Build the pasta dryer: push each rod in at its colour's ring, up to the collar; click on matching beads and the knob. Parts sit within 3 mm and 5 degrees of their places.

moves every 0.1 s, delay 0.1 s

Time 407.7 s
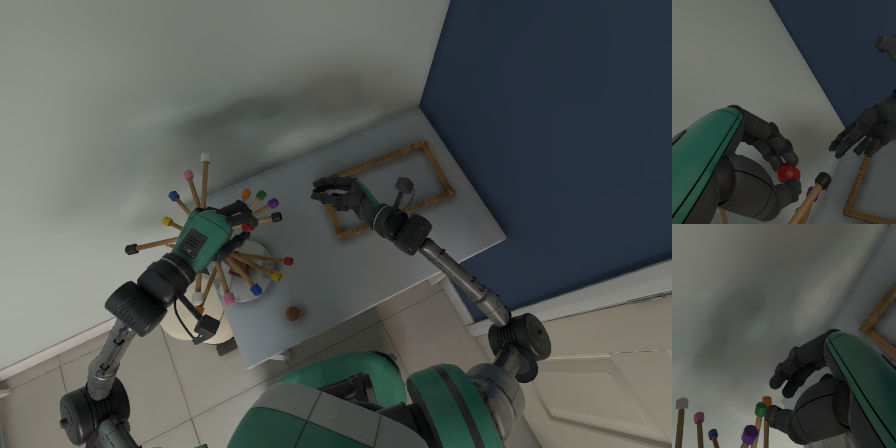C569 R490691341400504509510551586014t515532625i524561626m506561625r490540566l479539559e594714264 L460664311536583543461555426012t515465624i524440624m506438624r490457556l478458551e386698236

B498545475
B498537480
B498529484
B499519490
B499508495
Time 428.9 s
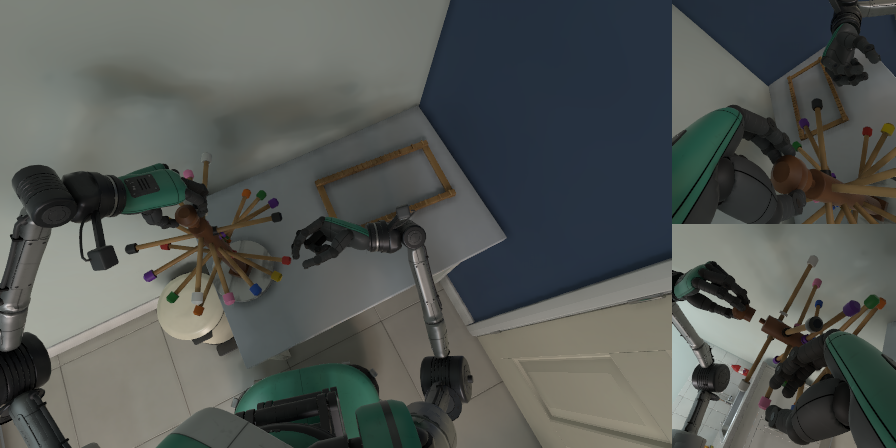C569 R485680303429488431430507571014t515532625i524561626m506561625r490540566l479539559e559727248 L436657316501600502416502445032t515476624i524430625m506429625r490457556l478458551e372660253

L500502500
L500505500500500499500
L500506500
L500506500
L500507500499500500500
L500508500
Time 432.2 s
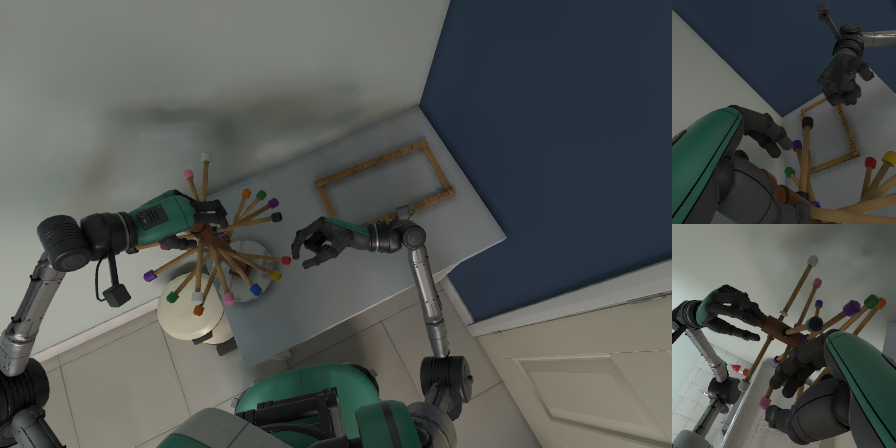C569 R485680303429488431430507571014t515532625i524561626m506561625r490540566l479539559e559727248 L442668312525596514419528448054t515488624i524419625m506419625r490460566l478461560e363676244

L500511500
L499513500
L499515501r499500503e497502496
L500515502
L500514502r499500505
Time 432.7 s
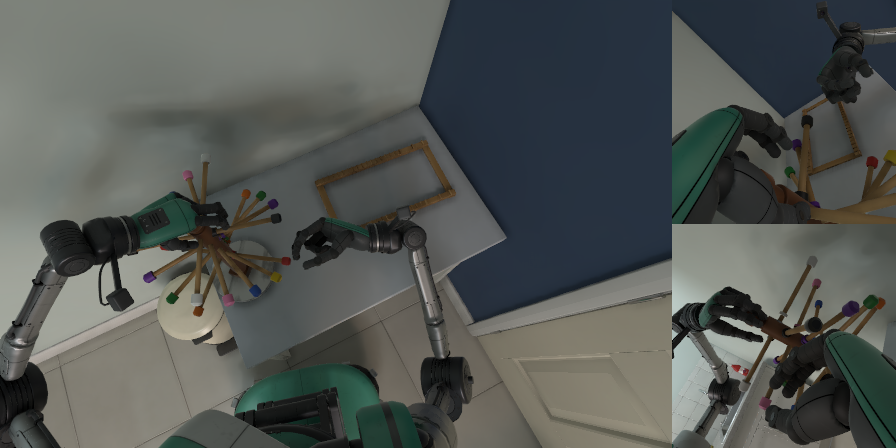C569 R485680302429488431430506571014t515532625i524561626m506561625r490540566l479539559e559727247 L442669312524596516419529449054t515488624i524419625m506419625r490459562l478461559e362676243

L500510502r500500505
L499506502r500500506
L499503502r500501506
L500501501
L501499500r500502505
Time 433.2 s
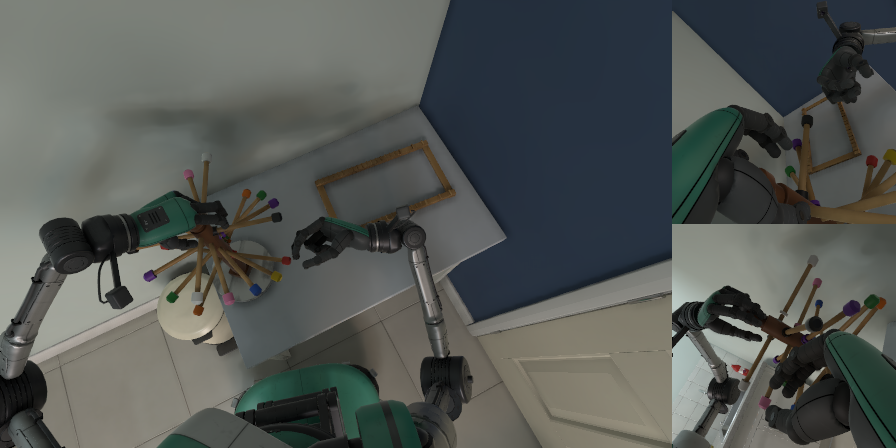C569 R485680303429488431430507571014t515532625i524561626m506561625r490540566l479539559e559727248 L442668312524596515419528448054t515488624i524419625m506419625r490458564l478461560e362676243

L501496500r500502506
L500488501r501502505
L500479501
L500475500r500499497
L501476499r500499496
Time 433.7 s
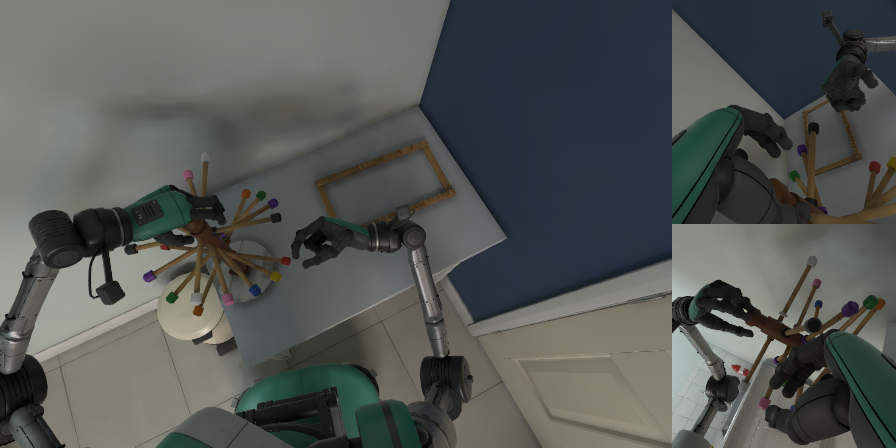C569 R485680303429488431430507571014t515532625i524561626m506561625r490540566l479539559e559727248 L442662312524596514419528448054t515488624i524419625m506419625r490461571l478460560e363673245

L500485499r500499496
hold
hold
hold
hold
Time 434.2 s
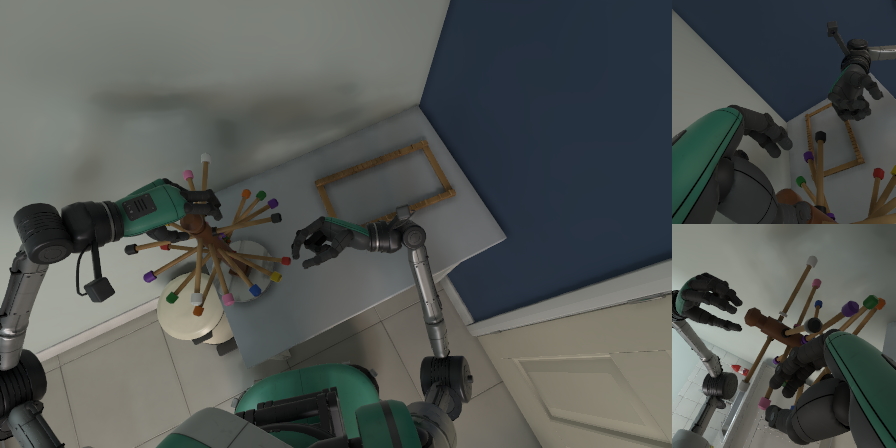C569 R485680303429488431430507571014t515532625i524561626m506561625r490540566l479539559e559727248 L442657312524596514419528448054t515488624i524419625m506419625r490460566l478460560e365670247

L500500500
L499501501
hold
L500500500
hold
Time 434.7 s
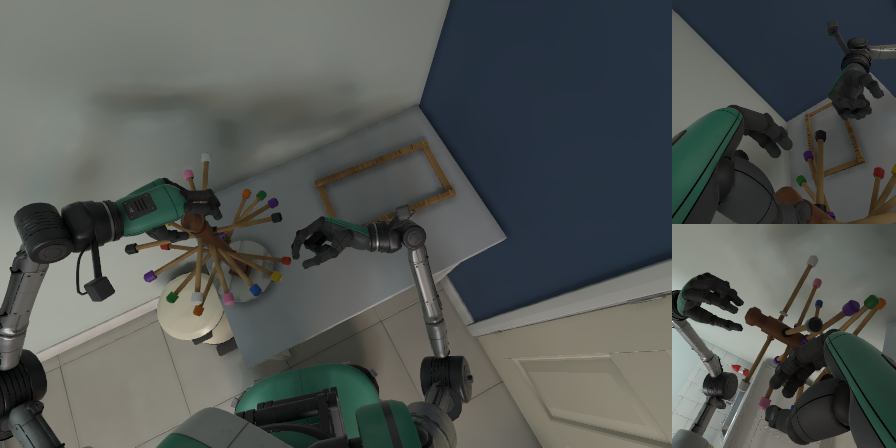C569 R485680303429488431430507571014t515532625i524561626m506561625r490540566l479539559e559727248 L442657312524596514419528448054t515488624i524419625m506419625r490460566l478460560e365670247

hold
hold
hold
hold
hold
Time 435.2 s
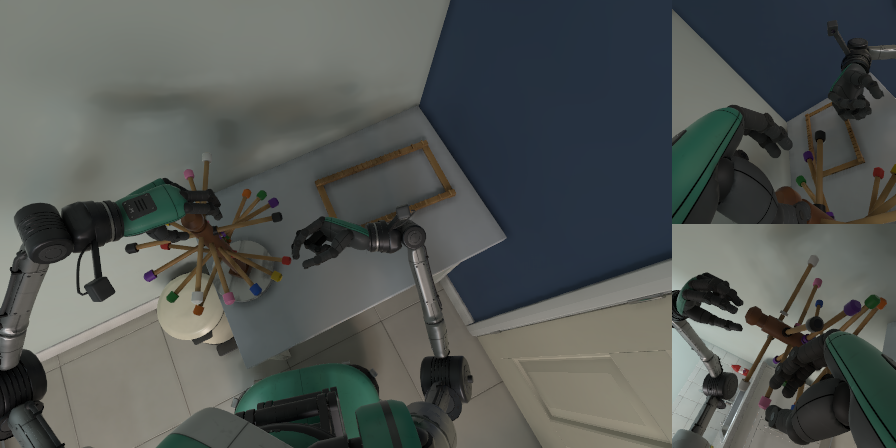C569 R485680303429488431430507571014t515532625i524561626m506561625r490540566l479539559e559727248 L442657312524596514419528448054t515488624i524419625m506419625r490460566l478460560e365670247

hold
hold
hold
hold
R500519497503503491500
R499538494506505482500
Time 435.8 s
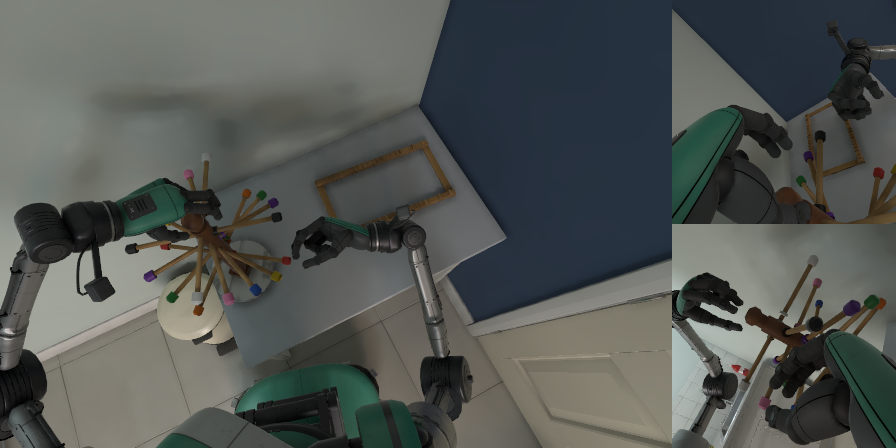C569 R485680303429488431430507571014t515532625i524561626m506561625r490540566l479539559e559727248 L442657312524596514419528448054t515488624i524419625m506419625r490460566l478460560e365670247

R501546491506506478500
R503546490506507478500
R503546490506507478500
R502546490506506478500
R499546491505506478500
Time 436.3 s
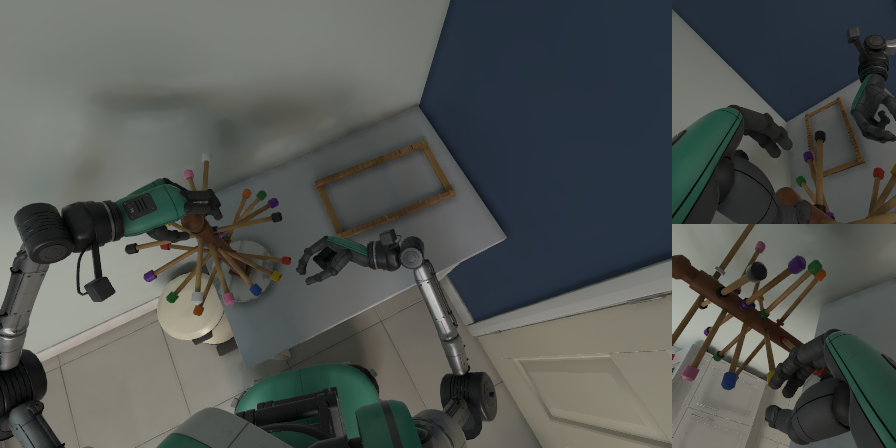C569 R486704299423522440444522580014t515532625i524561626m506561625r490540566l479539559e570723238 L442657312524596514419528448054t515488624i524419625m506419625r490460566l478460560e365670247

R496547493505505478500
R493547497505505478500
R490545500505505479500
R487542503505504481500
R485538505505504482500
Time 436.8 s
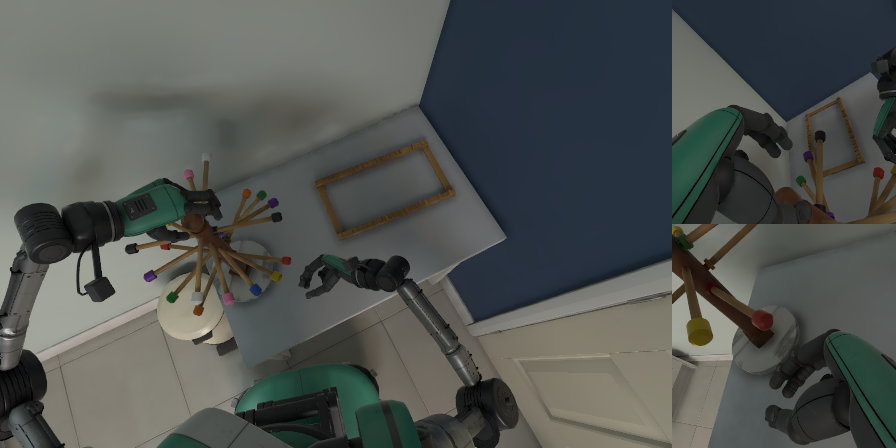C569 R484730297433556450464534587014t515532625i524561626m506561625r490540566l479539559e577719235 L442657312524596514419528448054t515488624i524419625m506419625r490460566l478460560e365670247

R486530506504503485500
R489522505503502489500
R494512503
hold
hold
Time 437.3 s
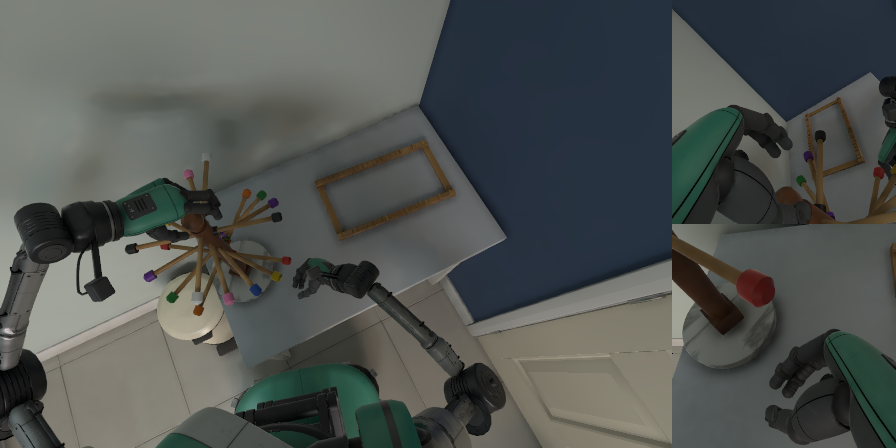C569 R478746300446572457475535590014t515532625i524561626m506561625r490540566l479539559e572721241 L442657312524596514419528448054t515488624i524419625m506419625r490460566l478460560e365670247

hold
B497501498
B489505493
B477510485
B465515477
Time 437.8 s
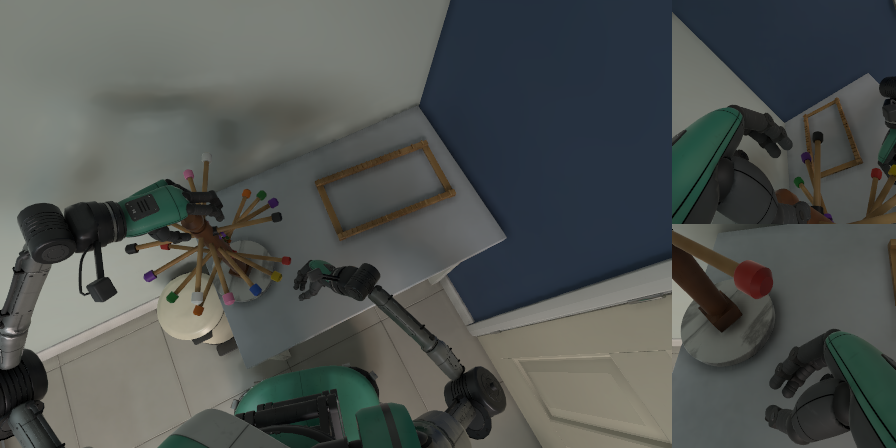C569 R479746298445572457477536590014t515532625i524561626m506561625r490540566l479539559e572721238 L443658311525596513419528449054t515488624i524419625m506419625r490460566l478460560e365670246

B455519471
B448522466
B444524463
L499500500 B442526461
B443526462
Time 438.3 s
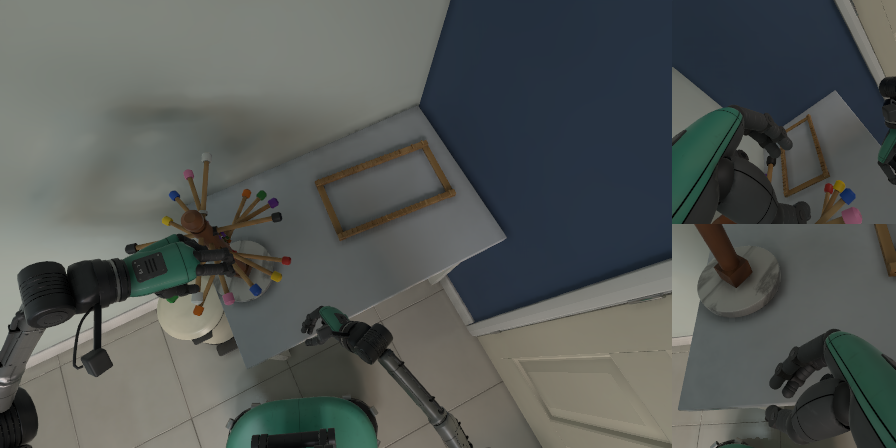C569 R484746268440572464487535593014t515532625i524561626m506561625r490540566l479539559e570721202 L450657285526596510413528459054t515488624i524419625m506419625r490460566l478460560e365670232

B446524464
B451521468
B459517473
B470512480
B483507488
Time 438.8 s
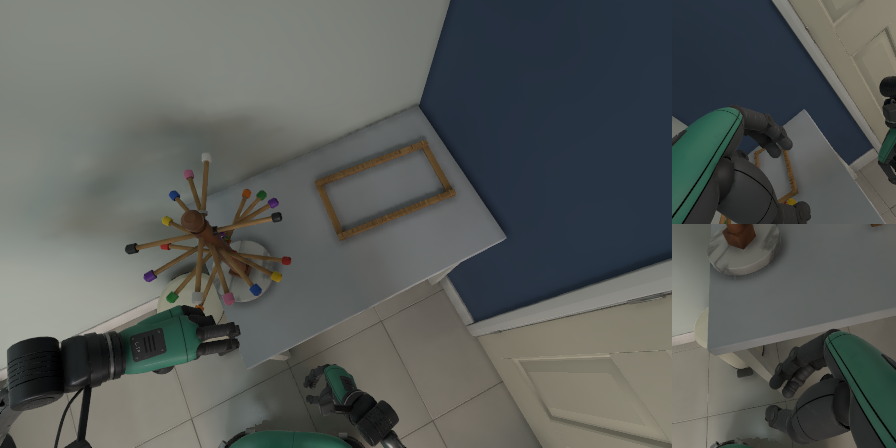C569 R486745239437572472499535594014t515532625i524561626m506561625r490540566l479539559e562721162 L454657259527596508409528470054t515488624i524419625m506419625r490460566l478460560e363670217

hold
hold
hold
hold
hold
